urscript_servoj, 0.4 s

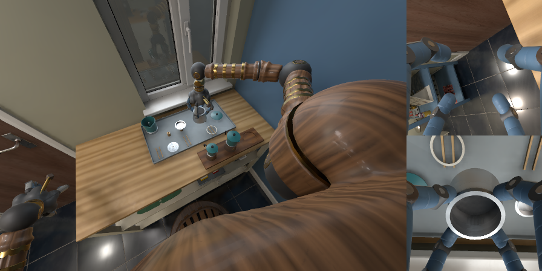R joints 57 83 -100 103 80 -81 2, 668 -319 189, 1 0 -100, 70 71 0, 75, tips 0 -46 178, 48 0 178, 0 49 178, -46 0 178. L joints -68 -49 71 127 11 -73 120, 561 578 154, 59 40 -71, 28 -92 -29, 90, tips 0 55 179, 54 0 179, 0 -55 179, -54 0 179. Torso joints 467. Base. Head -29 57. Camera 98 -33 859, 48 -27 -84, -48 -88 0
servoj([0.9982, 1.4440, -1.7513, 1.7989, 1.3957, -1.4184, 0.0297]) # right
rq_move(157) # right
set_thumb([0.000, -0.046, 0.178]) # right
set_index([0.048, 0.000, 0.178]) # right
set_middle([0.000, 0.049, 0.178]) # right
set_ring([-0.046, 0.000, 0.178]) # right
servoj([-1.1791, -0.8559, 1.2344, 2.2216, 0.1910, -1.2739, 2.0899]) # left
rq_move(138) # left
set_thumb([0.000, 0.055, 0.179]) # left
set_index([0.054, 0.000, 0.179]) # left
set_middle([0.000, -0.055, 0.179]) # left
set_ring([-0.054, 0.000, 0.179]) # left
set_torso([0.467])
set_base([0.000, 0.000, 0.0000])
set_head([-0.5004, 0.9863])

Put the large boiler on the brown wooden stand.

servoj([1.2137, 1.4596, -1.7914, 1.9496, 1.3804, -1.4047, -0.0318]) # right
rq_move(177) # right
set_thumb([0.000, -0.032, 0.173]) # right
set_index([0.025, 0.000, 0.170]) # right
set_middle([0.000, 0.027, 0.171]) # right
set_ring([-0.025, 0.001, 0.171]) # right
servoj([-1.1797, -0.8546, 1.2330, 2.2187, 0.1889, -1.2728, 2.0902]) # left
set_index([0.054, 0.000, 0.178]) # left
set_middle([0.000, -0.054, 0.179]) # left
set_ring([-0.054, 0.000, 0.178]) # left
set_torso([0.468])
set_base([0.000, 0.000, 0.0005])
